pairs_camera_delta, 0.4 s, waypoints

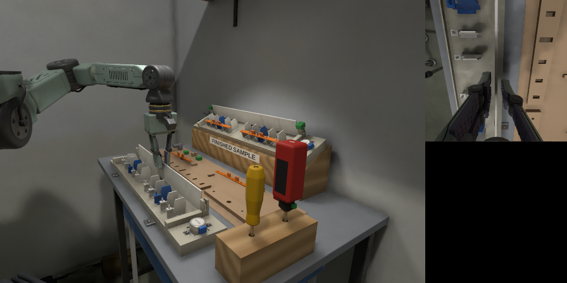R -151 59 765, -1 97 26, 84 -13 53, 16. Base. Camera 339, 1 -97 -26

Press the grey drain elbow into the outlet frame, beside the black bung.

position x=+0 y=-36 z=+27 grip=+37 | base forward=+0 left=+0 turn_left=+0.0
